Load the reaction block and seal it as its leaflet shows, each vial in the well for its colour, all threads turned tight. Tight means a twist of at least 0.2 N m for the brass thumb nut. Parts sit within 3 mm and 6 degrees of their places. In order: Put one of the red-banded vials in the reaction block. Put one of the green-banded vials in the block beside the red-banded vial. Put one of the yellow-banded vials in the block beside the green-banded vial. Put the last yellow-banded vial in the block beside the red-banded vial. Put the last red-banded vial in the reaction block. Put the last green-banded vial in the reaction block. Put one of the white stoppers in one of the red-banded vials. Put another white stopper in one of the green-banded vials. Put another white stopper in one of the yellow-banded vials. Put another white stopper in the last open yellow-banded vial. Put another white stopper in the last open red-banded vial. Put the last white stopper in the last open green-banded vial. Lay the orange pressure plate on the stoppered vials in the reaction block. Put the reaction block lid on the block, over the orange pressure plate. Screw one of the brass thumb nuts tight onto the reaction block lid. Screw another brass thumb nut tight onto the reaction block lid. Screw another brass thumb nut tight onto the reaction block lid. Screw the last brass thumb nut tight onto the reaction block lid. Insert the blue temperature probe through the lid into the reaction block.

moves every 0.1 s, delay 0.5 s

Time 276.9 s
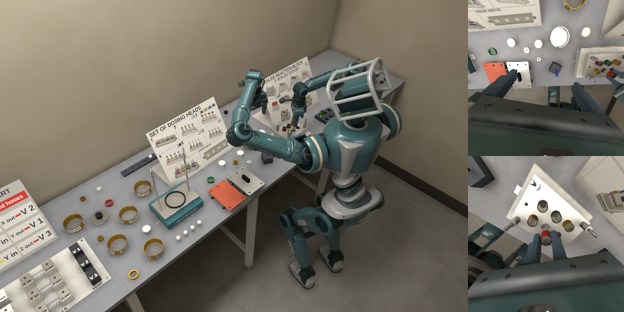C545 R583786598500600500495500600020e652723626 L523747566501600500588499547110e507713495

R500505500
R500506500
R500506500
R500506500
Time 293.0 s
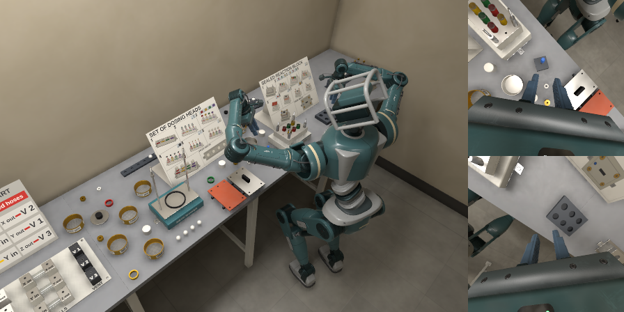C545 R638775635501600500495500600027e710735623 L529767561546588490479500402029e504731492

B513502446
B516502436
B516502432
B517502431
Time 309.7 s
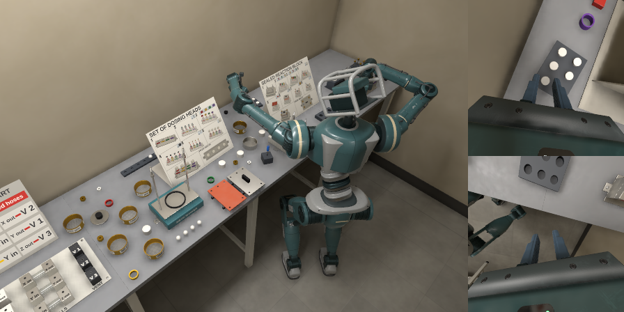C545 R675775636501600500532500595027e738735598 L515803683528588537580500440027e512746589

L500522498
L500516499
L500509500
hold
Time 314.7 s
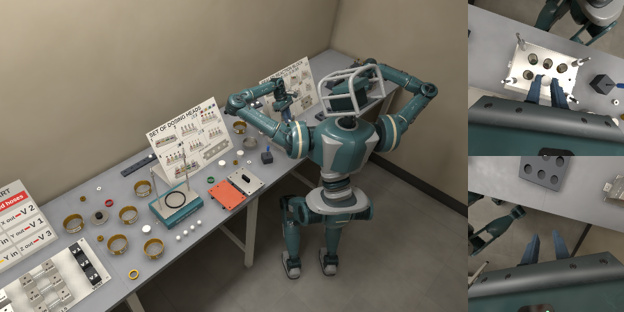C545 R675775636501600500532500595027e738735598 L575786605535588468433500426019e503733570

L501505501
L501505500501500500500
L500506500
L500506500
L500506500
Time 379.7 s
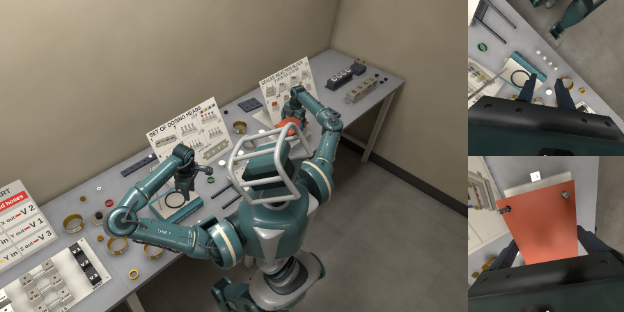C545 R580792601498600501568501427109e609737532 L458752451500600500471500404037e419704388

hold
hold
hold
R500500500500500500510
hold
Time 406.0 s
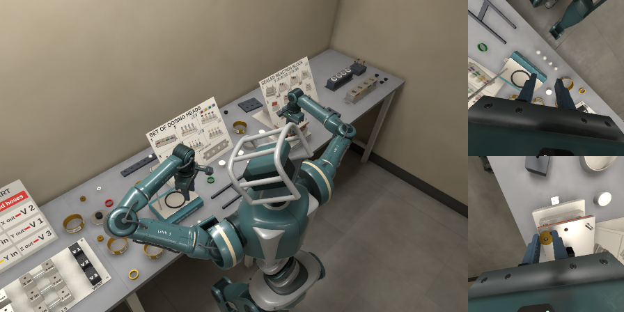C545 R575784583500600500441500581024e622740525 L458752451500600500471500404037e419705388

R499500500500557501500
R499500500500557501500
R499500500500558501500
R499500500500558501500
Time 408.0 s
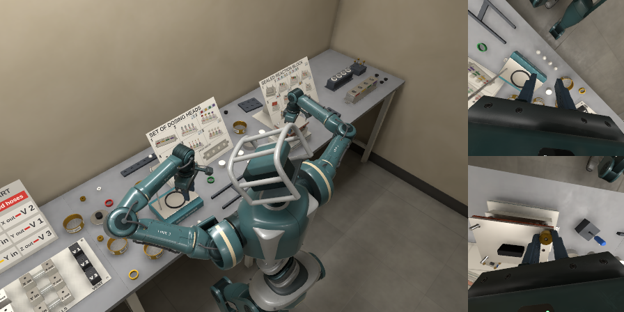C545 R574784583500600500451500413024e622740525 L458752451500600500471500404037e419705388

hold
hold
R500500500500495500500
R500500500500475500500
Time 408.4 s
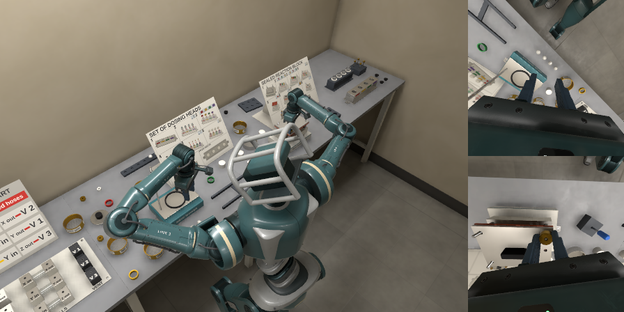C545 R574784583500600500447500415023e622740525 L458752451500600500471500404037e419705388

R500500500500454500500
R500500500500444500500
R500500500500441500500
R500501500500441500500e501496498
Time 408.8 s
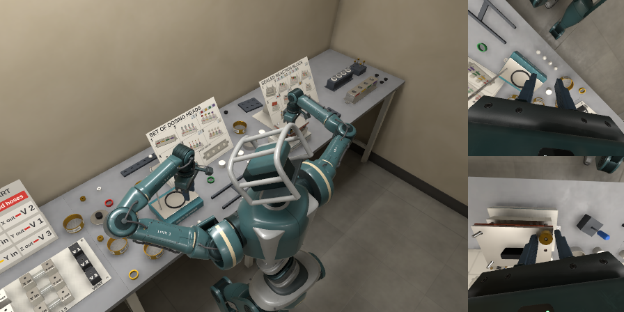C545 R574784583500600500448500415033e622740525 L458752451500600500471500404037e419705388

R500500500500441500500
R500499500501441500500
R500501500500441500500
R500501500500441500500
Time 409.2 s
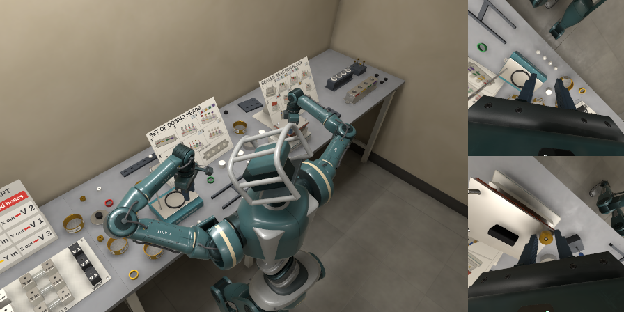C545 R574784583500600500513500401034e622740525 L458752451500600500471500404037e419705388

R500500500500442500500
R500500500501441499500
R500500500501441499500e500498500
R500500500500442500500
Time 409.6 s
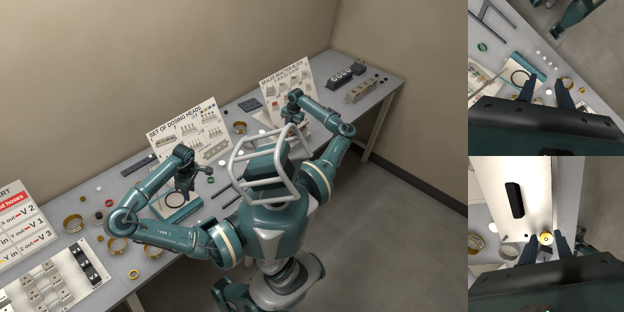C545 R574784583500600500586500448034e622740525 L458752451500600500471500404037e419705388

R500500500500441500500
R500501500500441500500
R500500500500440499500
R500500500500441499500e500499499
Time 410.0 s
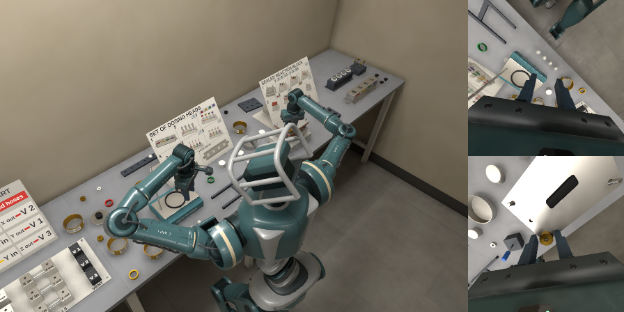C545 R574785583500600501594500533034e622740525 L458752451500600500471500404037e419705388

R500500500500442500500
R500500500500441500500
R500500500500441500500
R500500500500442500500e501496498
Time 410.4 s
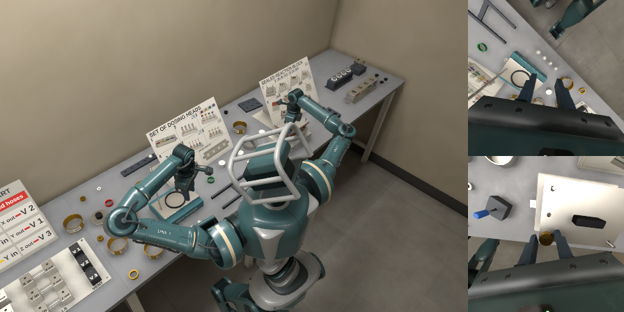C545 R574785583500600500534500594034e622740525 L458752451500600500471500404037e419704388

R500500500501442500500
R500500500501441500500
R500500500500441500500
R500500500500441500500
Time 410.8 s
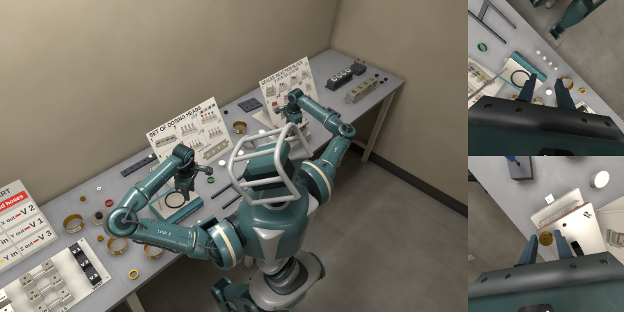C545 R574785583500600500448500585034e622740525 L458752451500600500471500404037e419705388

R500500500500445500485
R500500500500466500500
R500500500501488500500
hold
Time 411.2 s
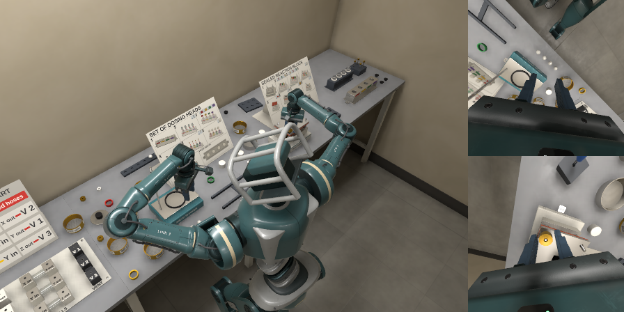C545 R574785583500600500401500514034e622740525 L458752451500600500471500404037e419705388

R499500500500504500500
R499500500499525500493
R499500500500547500500e500496499
R499500500500557500500
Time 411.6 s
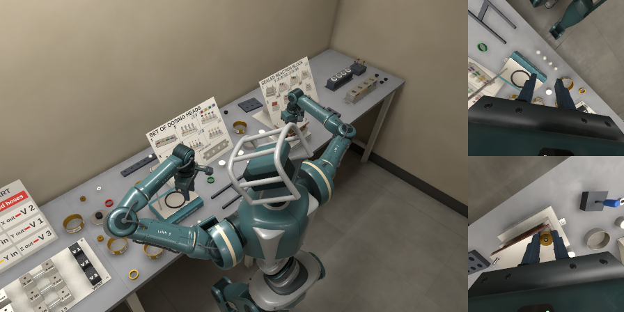C545 R574785583500600500412500453025e622740525 L458752451500600500471500404037e419705388

R500500500500559501500
R499500500500559500504
R499500500500559500500
R499500500500559501500
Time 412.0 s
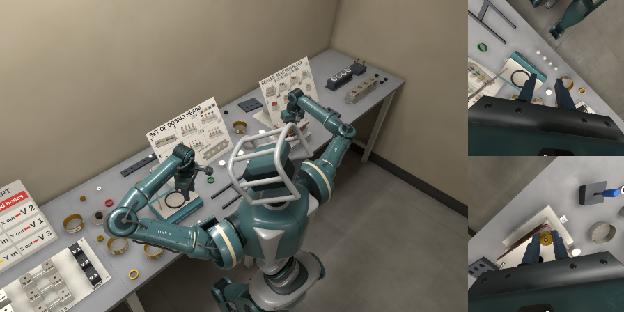C545 R574785583500600500403500476025e622741525 L458752451500600500471500404037e419705388

R500500500500558501500
R500500500500559501500e500498500
R500500500500560500500
R500500500500559500500
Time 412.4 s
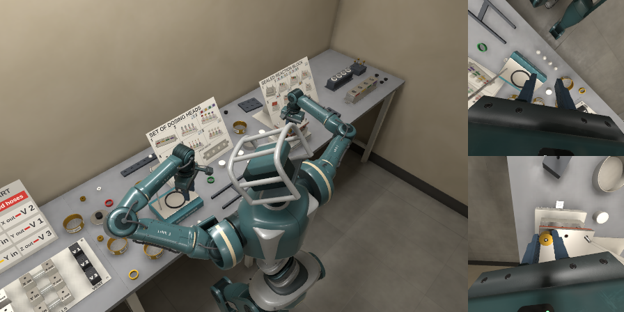C545 R574785583500600500420500560024e622740525 L458752451500600500471500404037e419705388

R500500500499559500500
R500500500499559501504
R500500500500558501500e501498499
R500500499500558500500
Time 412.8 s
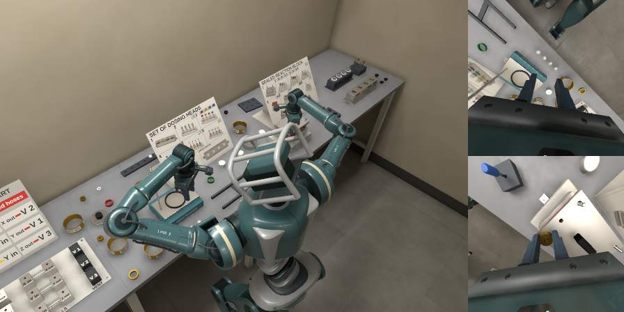C545 R574785583500600500495499600024e622740525 L458752451500600500471500404037e419705388

R500500499500559500500
R500500499500560501500
R500500499500559501500
R499500499499559501500e500497499
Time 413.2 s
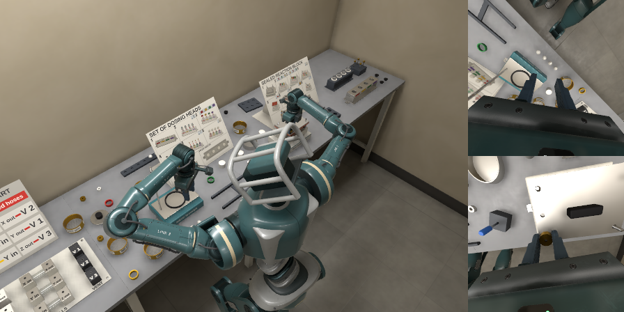C545 R574785583500600500575500567024e622741525 L458752451500600500471500404037e419705388

R499500499499558501500
R499500499500559501500
R499501499500559501500
R499501499500559501500
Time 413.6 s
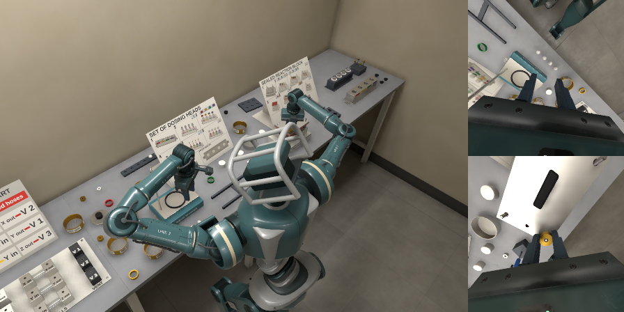C545 R574785583500600501599500484023e622740525 L458752451500600500471500404037e419704388

R499501500500559501500
R499501500500558501500e500498500
R499501500500554501500
R499501500500534501500
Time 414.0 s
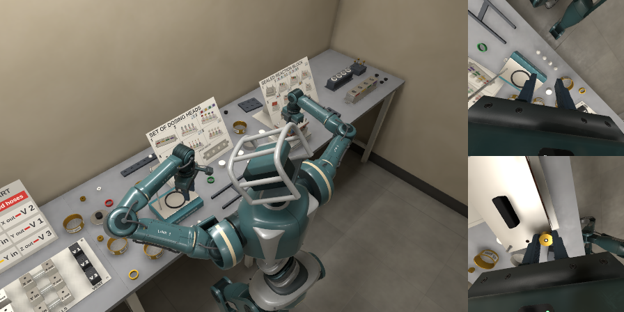C545 R575785583500600500551500414023e622740525 L458752451500600500471500404037e419705388

R499500500500512500500
hold
hold
R499500500500500500510
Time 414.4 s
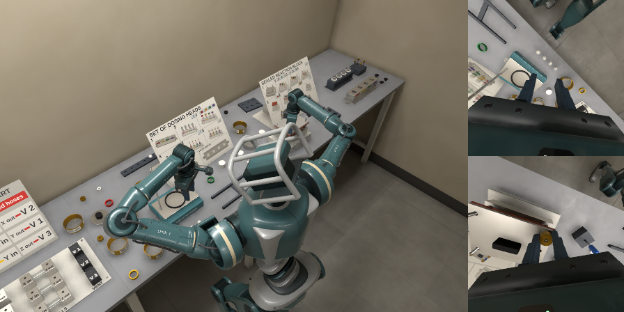C545 R575785583500600500466500406023e622740525 L458752451500600500471500404037e419704388

hold
hold
hold
R500501500500496500500
R500500500500475500500
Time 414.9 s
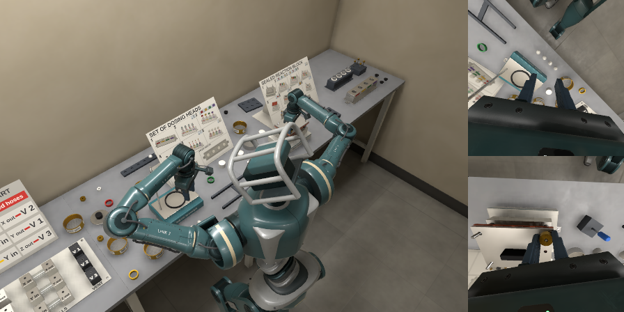C545 R575785583500600500448500415023e622740525 L458752451500600500471500404037e419704388

R500500500500453500500
R500500500500443500500
R500500500500442500500e500498499
R500500500500441500500
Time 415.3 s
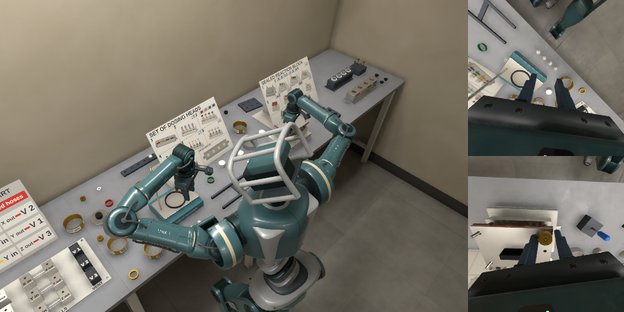C545 R574785583500600500448500415033e622740525 L458752451500600500471500404037e419704388

R500499501500442500500
R501500501500442500500
R500501500500441500500
R500501499500441500500e501499499
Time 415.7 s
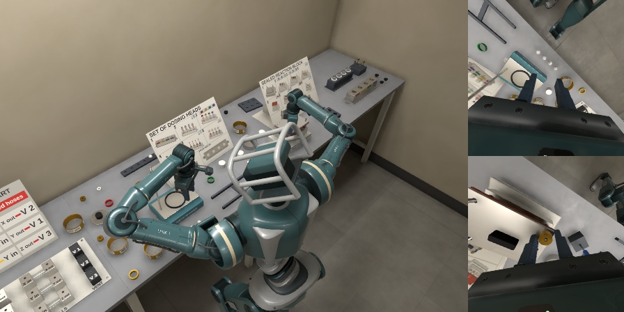C545 R574785583500600500503500400033e622741525 L458752451500600500471500404037e419704388

R500500500500441500500
R500499500501442500500
R500500500501442500500
R500500500500442499500e499499500
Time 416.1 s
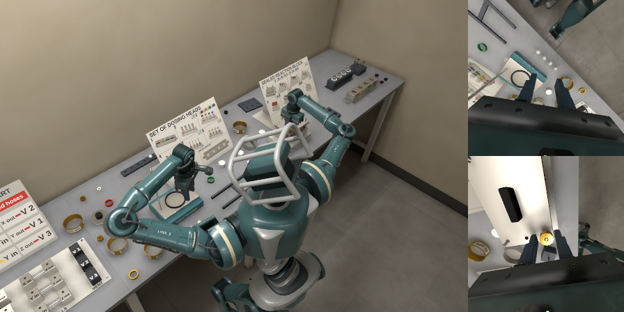C545 R574785583500600500579500439033e622740525 L458752451500600500471500404037e419705388

R500500500500442499500
R500500500500441500500
R501500500500441500500
R500500500500442500500e500496499
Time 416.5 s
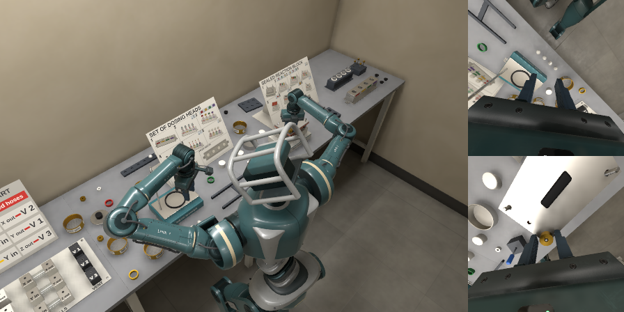C545 R574785583500600500597500523033e622740525 L458752451500600500471500404037e419704388

R500500500500441500500
R500499501501441500500
R500500500501441500500
R500500500500441500500
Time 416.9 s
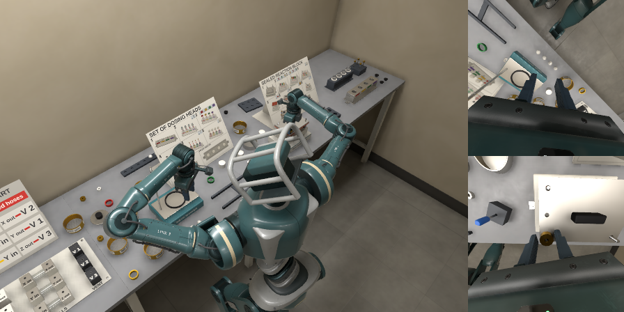C545 R574785583500600500543500590033e622741525 L458752451500600500471500404037e419705388

R500500500500442499500
R500501500501441499500
R500500500501441500500e501498499
R500500500500441500500
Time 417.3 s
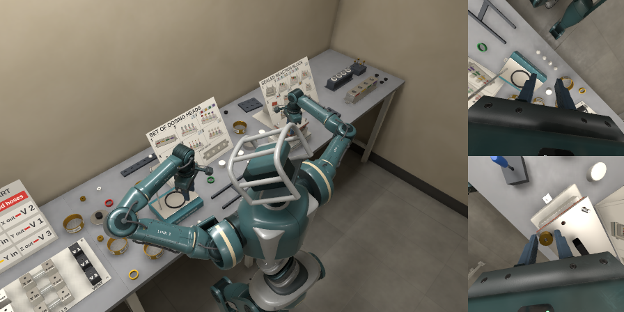C545 R574785583500600500459500591033e622740525 L458752451500600500471500404037e419705388

R500500500500446500485
R500500500500466500500
R500500500500488500500
hold
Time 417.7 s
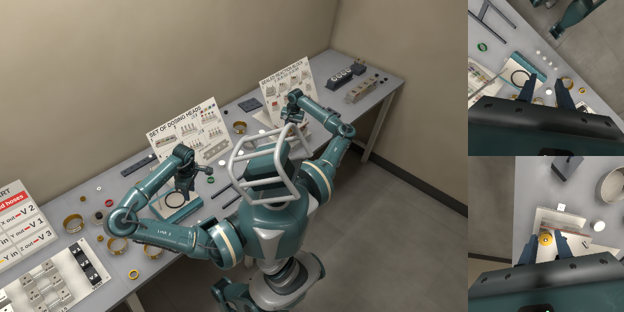C545 R574785583500600500403500525033e622741525 L458752451500600500471500404037e419705388

R499500500500504500500
R500500500500525500492
R500500500500547500500
R500500500500557500500e500496499
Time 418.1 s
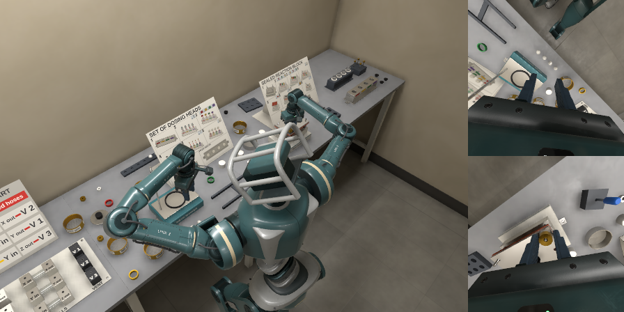C545 R574785583500600500411500454026e622740525 L458752451500600500471500404037e419705388

R499500500500559500500
R499500500500558501500
R499500500500558501500
R499500500500559501500
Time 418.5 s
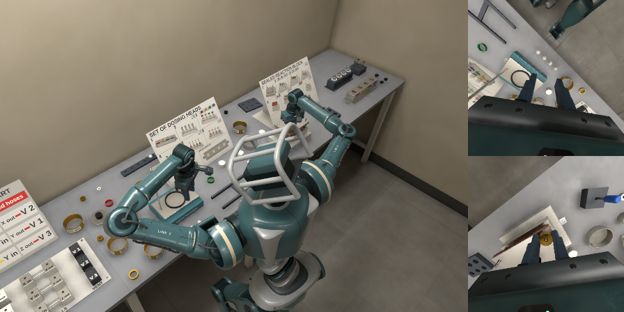C545 R574785583500600500406500467025e622741525 L458752451500600500471500404037e419705388

R499500500500560501500
R499500500500559501500
R499500500500558501500e500498500
R499500500500559501500
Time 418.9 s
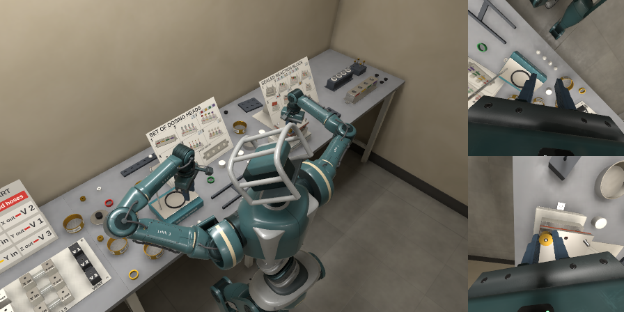C545 R574785583500600500414500551025e622740525 L458752451500600500471500404037e419705388

R499500500500558501500
R499500500500559500500
R499500500500559500500
R499500500500559501500e500497499
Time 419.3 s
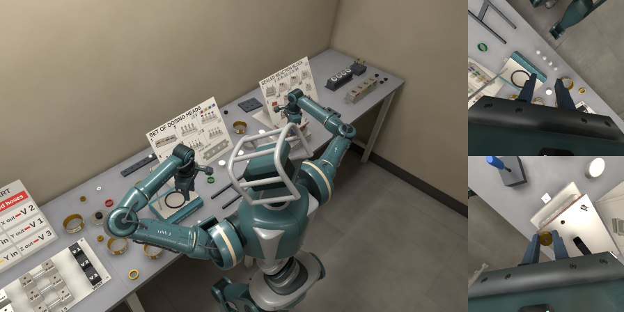C545 R574785583500600500484500599025e622741525 L458752451500600500471500404037e419705388

R499500500500559501500
R499500500500559501500
R499500500500559501500
R499500500500558501500
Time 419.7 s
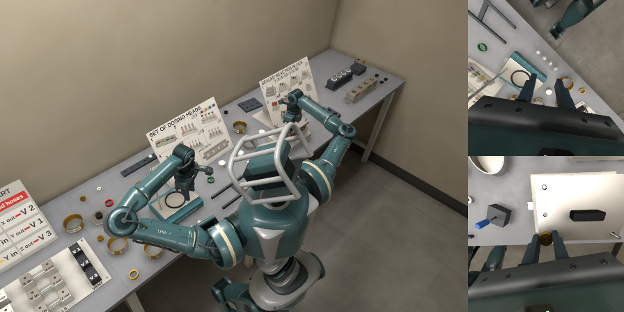C545 R574785583500600500567500575025e622740525 L458752451500600500471500404037e419704388

R499500500500558501500
R499500500500559501500e500498500
R499500500500560501500
R499500500500559501500
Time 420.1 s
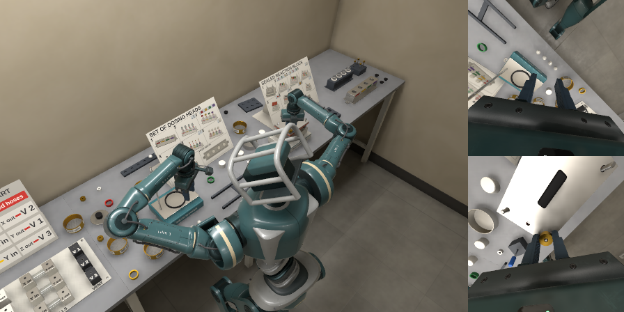C545 R574785583500600501600500495025e622740525 L458752451500600500471500404037e419705388

R499500500500558501500
R499500500500559501500
R499500500500555501500e501496498
R500500500500534500500
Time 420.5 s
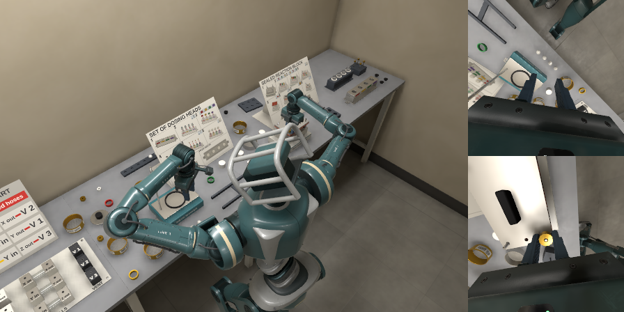C545 R574785583501600500560500420025e622740525 L458752451500600500471500404037e419705388

R500500500500512500500
hold
hold
R499500500500500500510
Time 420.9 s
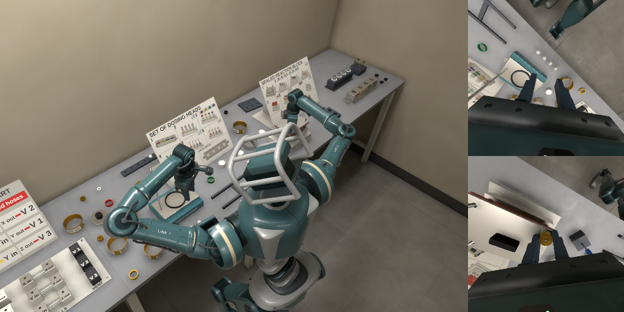C545 R574785583500600500475500403025e622741525 L458752451500600500471500404037e419704388

R499500500500500500508
hold
hold
R501500500500487500500
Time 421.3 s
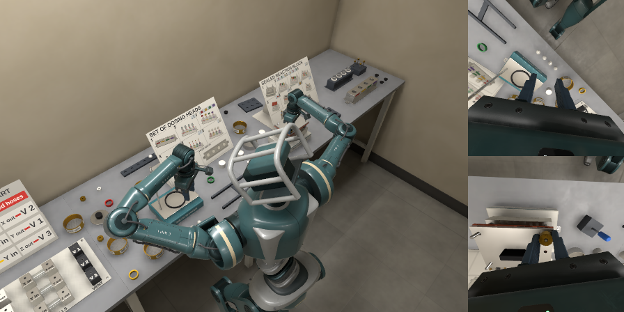C545 R574785583500600500448500415025e622739525 L458752451500600500471500404037e419705388

R501500500500464500500
R500500500500447500500
R500500500500442500500
R500500500500441500500
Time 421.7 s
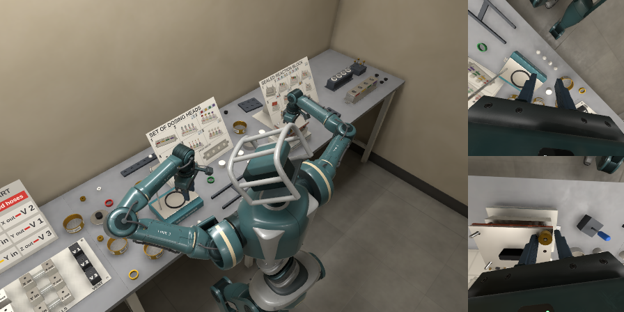C545 R574785583500600500448500415033e622739525 L458752451500600500471500404037e419705388

R500500500501441500500
R500500500501441500500e500497500
R500500500500442500500
R500500500500442500500
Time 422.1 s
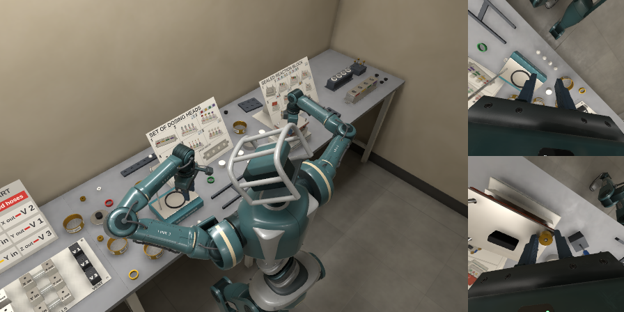C545 R574785583500600500502500400033e622740525 L458752451500600500471500404037e419705388

R500500500500441499500
R500500500500441499500
R500500500500441500500
R500500500500441500500
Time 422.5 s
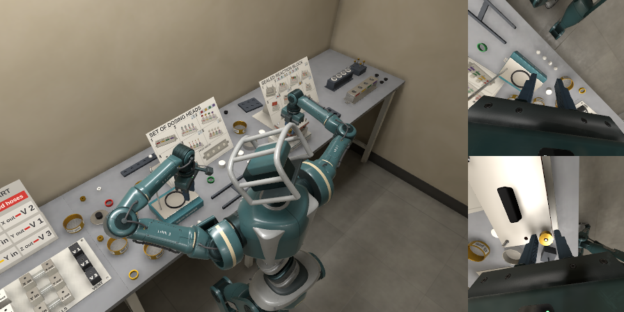C545 R574785583500600500579501439033e622740525 L458752451500600500471500404037e419705388

R501500500500442500500e500498500
R500500500500441500500
R500500500501441500500
R500500500501442500500
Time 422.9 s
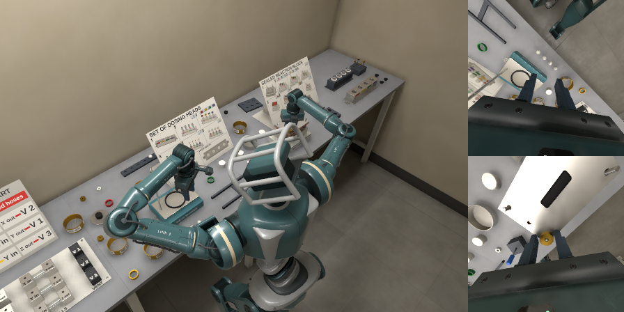C545 R574785583500600500597500523033e622740525 L458752451500600500471500404037e419705388

R500499500500442500500e499498500
R500500500500441499500
R500500500501442500500
R500500500500442500500
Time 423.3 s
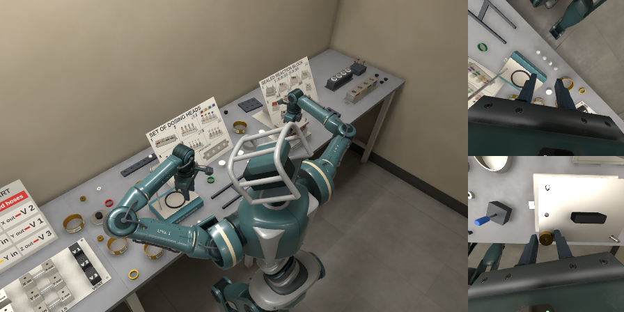C545 R574785583500600500544500590033e622740525 L458752451500600500471500404037e419704388

R500500500500441500500
R499500500500441500500e499498500
R500500500501441500500
R500499500501441500500
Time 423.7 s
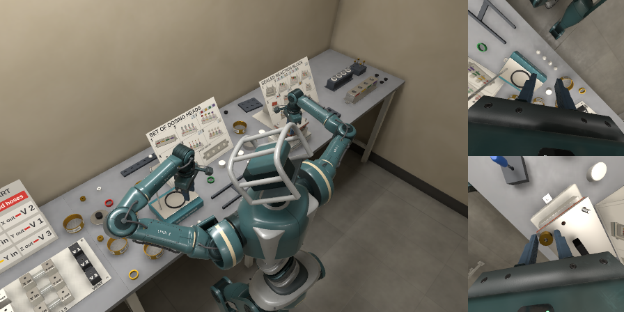C545 R574785583500600500459500591033e622740525 L458752451500600500471500404037e419705388

R501500500500441499500
R500500500500454499486
R500500500500478500500
R500500500
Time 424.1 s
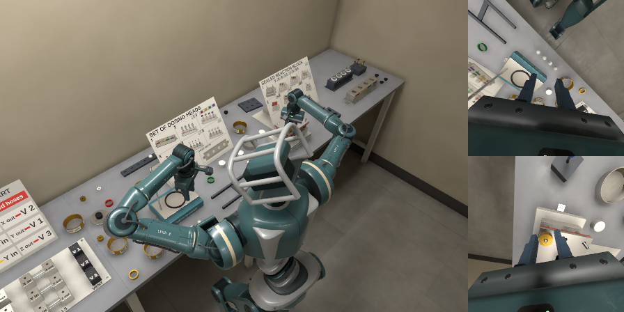C545 R574785583500600500403500526033e622740525 L458752451500600500471500404037e419705388

hold
hold
R500500500500501500492
R500500500500514500500
